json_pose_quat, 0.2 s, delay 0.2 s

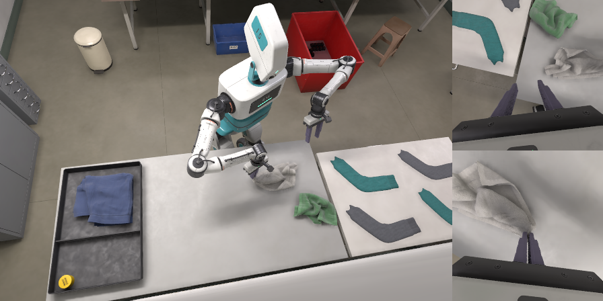R 360 -210 56, 9 -1 -100, -1 -100 1, 4. L 416 151 179, 31 -5 -95, -15 -99 0, 55. Base. Camera 637 -738 1429, -32 33 -89, 62 78 7
{"right": {"position": [0.360, -0.210, 0.056], "rotation": [0.004, 0.999, -0.005, 0.043], "gripper": 0.004}, "left": {"position": [0.416, 0.151, 0.179], "rotation": [0.013, 0.985, -0.073, 0.156], "gripper": 0.055}, "base": [0.000, 0.000, 0.000]}

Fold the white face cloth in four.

{"right": {"position": [0.349, -0.213, 0.053], "rotation": [0.006, 0.998, -0.048, 0.043], "gripper": 0.000}}
